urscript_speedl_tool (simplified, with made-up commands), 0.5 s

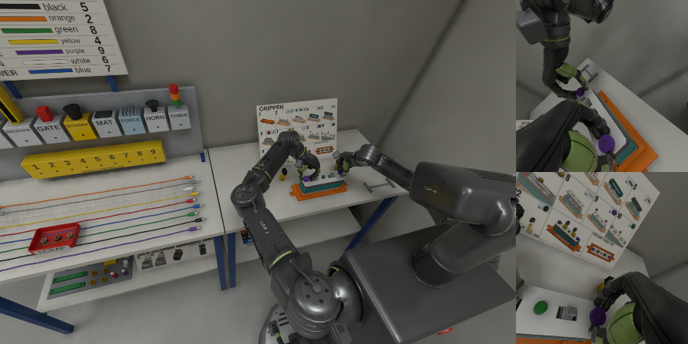R 422 717 709, 2 100 0, 8 -1 100, 26, tips 14 26 124, 24 67 125, 7 67 126, -9 41 59, -22 40 53. L 257 717 662, 1 100 -1, -99 1 -11, 27, tips 15 -25 125, 24 -66 126, 6 -67 125, -9 -39 58, -22 -39 53. Base. Camera 815, 5 72 69, 100 -7 0

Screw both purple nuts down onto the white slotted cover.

right: speedl(in_tool([0.001, 0.000, 0.001, 0.00, 0.02, -1.13]), a=5)
right: rq_move(185)
right: set_thumb([0.000, 0.000, 0.000])
right: set_index([0.000, 0.000, 0.000])
right: set_middle([0.000, 0.000, 0.000])
right: set_ring([0.000, 0.000, 0.000])
right: set_little([0.000, 0.000, 0.000])
left: speedl(in_tool([0.002, 0.000, 0.001, -0.02, 0.01, -1.12]), a=5)
left: rq_move(184)
left: set_thumb([0.000, -0.002, 0.000])
left: set_index([0.000, -0.003, 0.000])
left: set_middle([0.000, 0.000, 0.000])
left: set_ring([0.000, 0.000, 0.010])
left: set_little([-0.001, 0.000, 0.008])
set_base([0.000, 0.000, 0.000])
